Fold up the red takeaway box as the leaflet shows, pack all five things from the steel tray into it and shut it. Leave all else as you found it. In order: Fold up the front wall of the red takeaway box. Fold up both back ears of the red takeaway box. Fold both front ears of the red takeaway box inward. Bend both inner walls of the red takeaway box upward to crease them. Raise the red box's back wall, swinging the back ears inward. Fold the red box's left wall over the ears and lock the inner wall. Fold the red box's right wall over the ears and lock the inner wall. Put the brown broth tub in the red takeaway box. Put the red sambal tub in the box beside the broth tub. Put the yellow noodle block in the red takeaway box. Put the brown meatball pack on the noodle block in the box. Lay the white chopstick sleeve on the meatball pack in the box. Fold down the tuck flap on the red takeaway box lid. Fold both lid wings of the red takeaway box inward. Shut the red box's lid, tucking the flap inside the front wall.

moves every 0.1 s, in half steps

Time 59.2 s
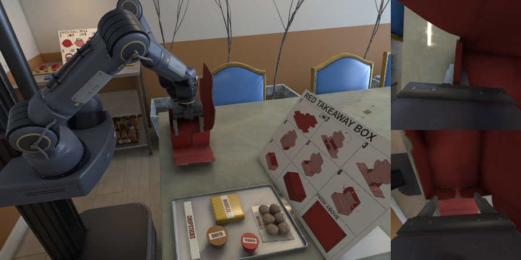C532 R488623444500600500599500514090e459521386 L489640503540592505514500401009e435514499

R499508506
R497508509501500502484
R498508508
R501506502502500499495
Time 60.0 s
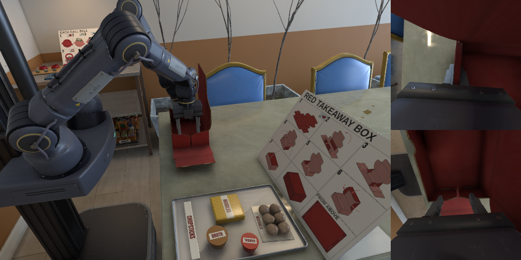C532 R488624446500600500599500514064e459522387 L489640503540591505514500401009e435514499

hold
hold
hold
R502506499502502499500 L502506496
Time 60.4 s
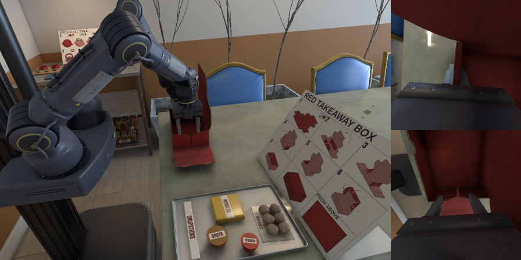C532 R488624446500600500599500514064e459522387 L489640503540591505514500401009e435514499

L504514495
L504524495
L504532495
L502534496
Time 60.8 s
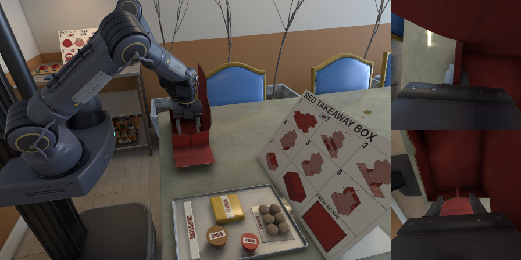C532 R488624446500600500599500514064e460522387 L489640503540591505514500401010e435514500

hold
hold
hold
R502482499 L502518496
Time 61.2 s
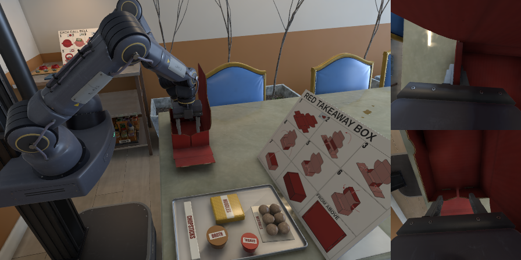C532 R488624446500600500599500514064e460522387 L489640503540591506514500401009e435514500

R503462493502504499460 L502506496
R501460477511526502460 L504502495
R499472460521550503460 L504502495
R499482452527560504500
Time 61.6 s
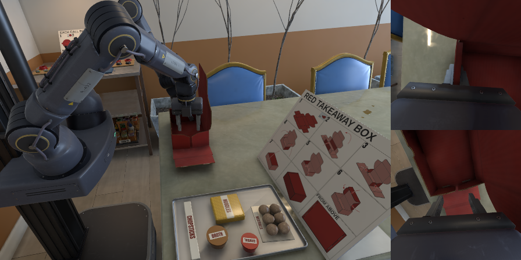C532 R489617441500600508600501495062e456517379 L489640503540592505513500401009e435514499

R501484451525560505460
R505484451525560505460
R508488451525560505467
R512492446528560505500
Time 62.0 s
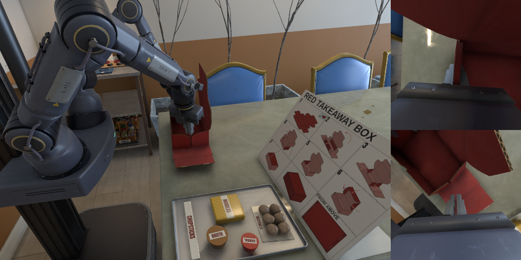C532 R490614429506596529584511447000e449511365 L489640503540592505513500401009e435514499

R517496443527560504500
R523502438525560505500
R529506436525560505500
R535510430525560505500
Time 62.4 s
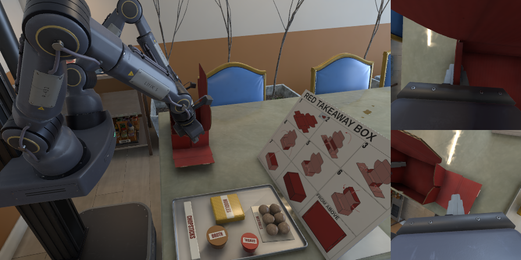C532 R496615416519589542552527419000e443509353 L489640503540592505513500401009e435514499

R536510432525558505500
R538512428527562504500
R534510433524556503500
R519506458514534503500
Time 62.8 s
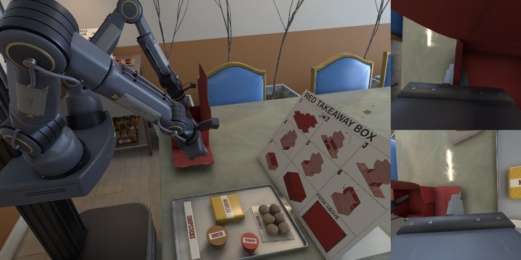C532 R504617401535582545514543411000e441512342 L489640503540592505513500401009e435514499

R507502485506512501500
hold
hold
hold
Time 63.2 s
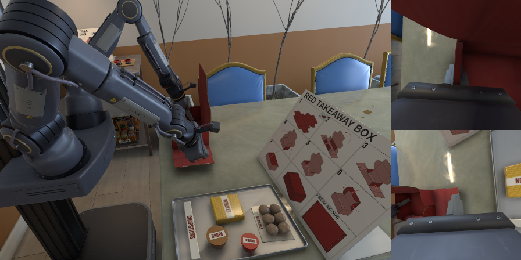C532 R504617400536581546512544411000e440513340 L489640503540592505513500401009e435514499

R496536501502500499500
R493574500503502501500
R492592498504502502500
R492578503504502499500
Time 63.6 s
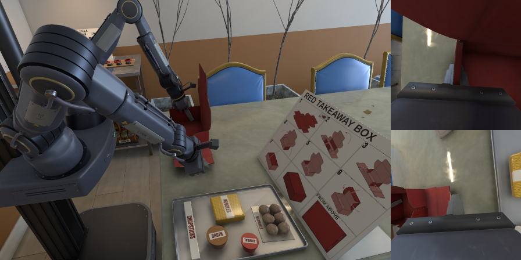C532 R503633400536580547511547412000e448522337 L489640503540592505513500401009e435514499

R490546528507500500500
R489504558510500500540
R489462580521500503540
R484436591532500505540
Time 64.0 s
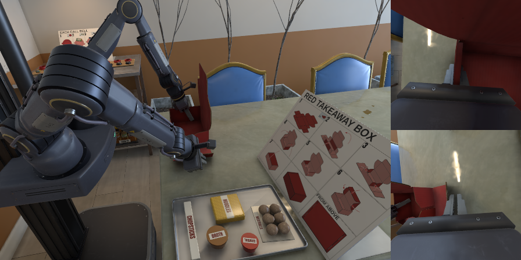C532 R501631413535574557510558419014e452529336 L489640503540592505513500401009e435514499

R486432592532500505540
R486440592527498504529
R487450584517498500500
R489460576510500500500
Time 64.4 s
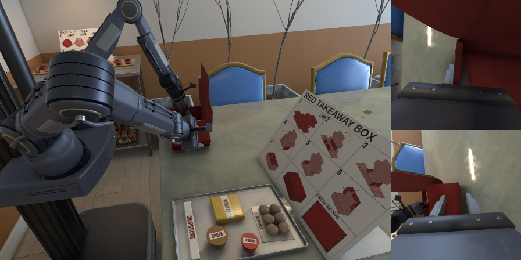C532 R499620429534565568509570429050e453531336 L489640503540592505513500401009e435514499

R489474573
R490494567
R491512562
R491526550497500499500
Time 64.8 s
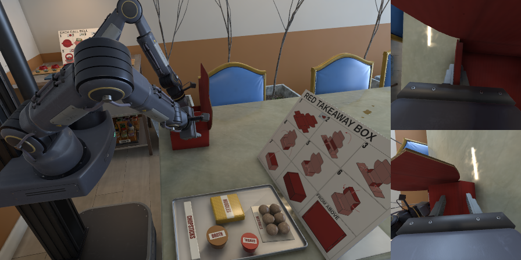C532 R497618444534564569509571430050e459529349 L489640503540591505513500401009e435514499

R493528532482500498500
R494520516463498496500
R494514509458498495500
R496514505458500495500
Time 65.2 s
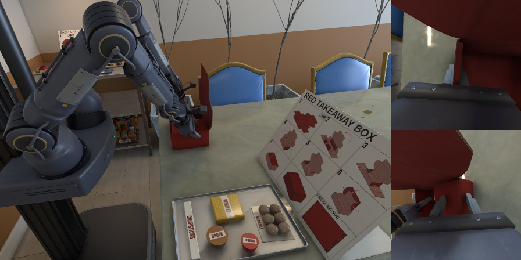C532 R496624449536578552511552415050e456517373 L489640503540591505513500401009e435514499

R498518504455500494500
R499518503455500494500
R499520503455500494500
R499526503454500493500
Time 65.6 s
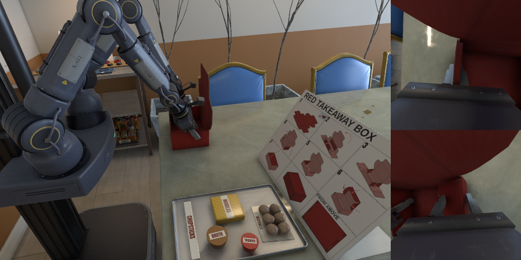C532 R496628450539589525512521403050e439510410 L489640503540591505513500401009e435514499

R501532502457500493500
R500542500468502495500
R501546497482502498490
R500534490493500500500
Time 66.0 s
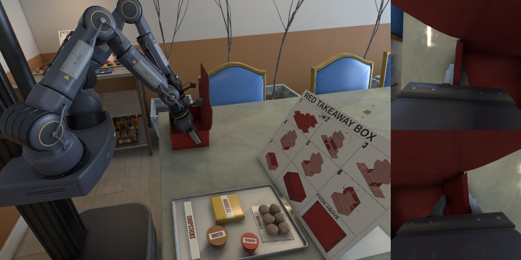C532 R496635451542591506512501401050e425520435 L489640503540591505513500401009e435514499

R500520486498500501480
R500514483500500500500
R500510486500500500490
R499506488500500500490
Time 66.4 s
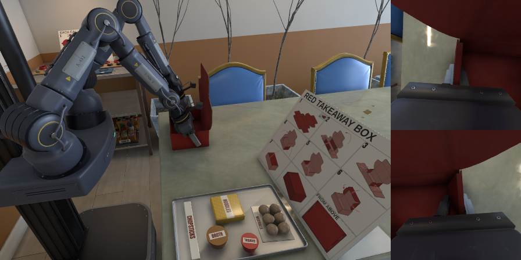C532 R497638448542591506513501401032e428521435 L489640503540591505513500401009e435514500

R500506486500500500490
R500506483498500501481
R501506480498500501475
hold
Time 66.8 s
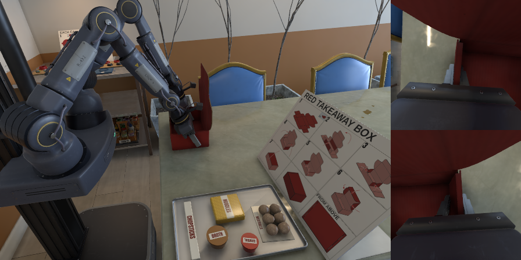C532 R497638448542591508513502401028e430520433 L489640502540591505513499401009e435514500

R500504486496502501500
hold
hold
R499502498
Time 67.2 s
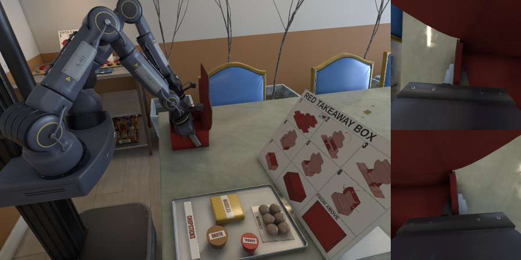C532 R497638446542591506512501401010e430520432 L489640502540591505513500401009e435514500

R498500501
hold
R498500501
hold
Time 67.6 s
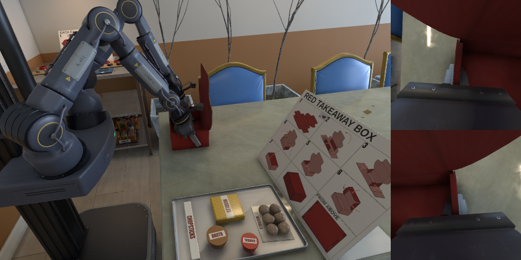C532 R497638446542591506512501401010e429520433 L489640502541591505513499401009e435514500

hold
hold
hold
hold
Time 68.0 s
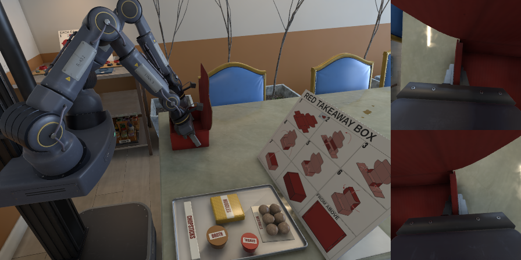C532 R497638446542591506512500401010e429520433 L489640502541591505513499401009e435514500

R498504501
R498508501
R498512501
R498516501
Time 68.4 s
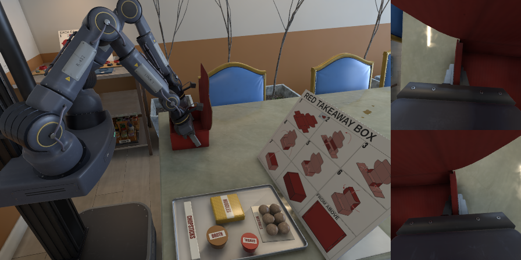C532 R497638446542591506512501401010e429520433 L489640502541591505513499401009e435514500

R498520501
R498524501
R498528501
R498532501
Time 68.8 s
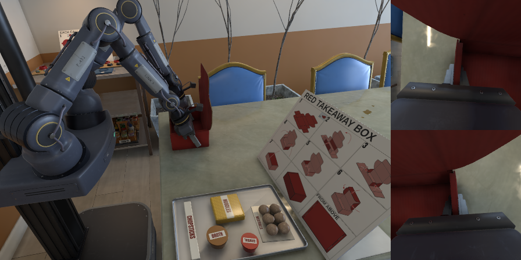C532 R497639446542590506512501401010e430521433 L489640502541591505513500401009e435514500

R498536501
R498540501
hold
R498536501
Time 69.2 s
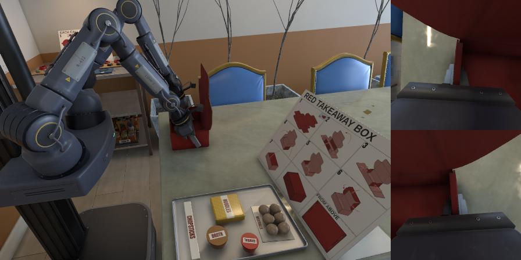C532 R497639446542591506512501401010e430521433 L489640502541591505513500401009e435514500

R498518501 L502500499501500497500
R503502501 L506496498
R520498501 L522496500501502497500
R540498502 L540496499
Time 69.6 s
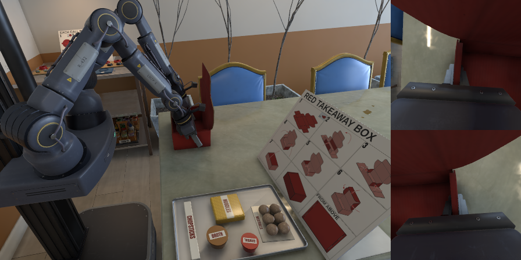C532 R499639446540591505513500401010e431521433 L492639503541591505513500401009e436514498

R548500499 L548496496
R548500499 L548496496
R530500499 L531496496
R512500499
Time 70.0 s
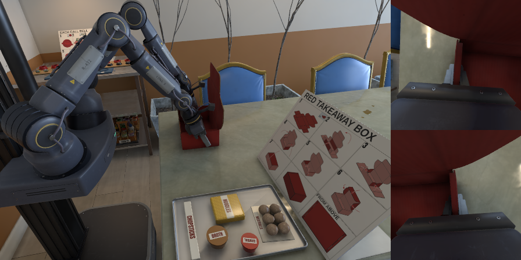C532 R507639446540591505512500401010e436524431 L500639503541591505512500401009e441517487

L501496497
hold
R500502500501500497510 L501496497499500498511
hold
